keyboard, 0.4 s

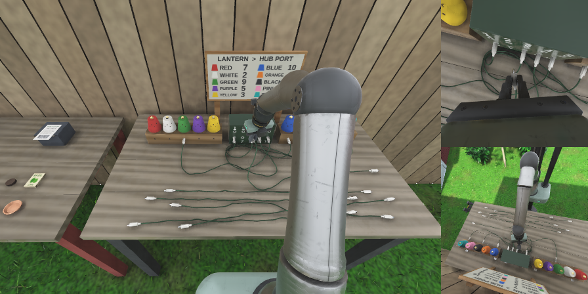R 145 591 629, -8 97 25, 94 0 33, 12. Base. Head 0 46. Camera 704, 0 72 70, 100 0 0

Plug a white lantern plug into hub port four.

> d45 f8 w31 e15 x11
